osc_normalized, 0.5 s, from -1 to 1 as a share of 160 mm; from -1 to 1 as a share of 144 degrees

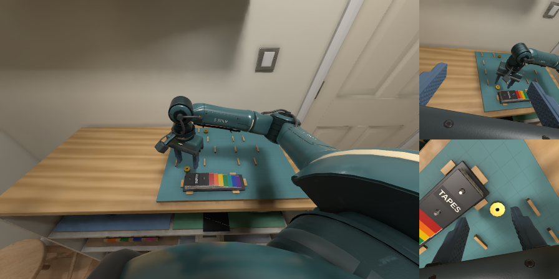R 433 -147 76, -1 2 -100, 82 57 0, 58. L 344 134 422, 63 -66 -41, -72 -70 3, 110. Base. Head -31 40. Camera 102 -44 467, 66 -39 -64, -51 -86 0

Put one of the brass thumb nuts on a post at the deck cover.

[0.082, 0.012, -0.101, -0.009, -0.006, 0.106, -0.05, 0.000, 0.000, 0.000, 0.000, 0.000, 0.000, -1.00, 0.000, 0.000, 0.000, 0.000, 0.000]
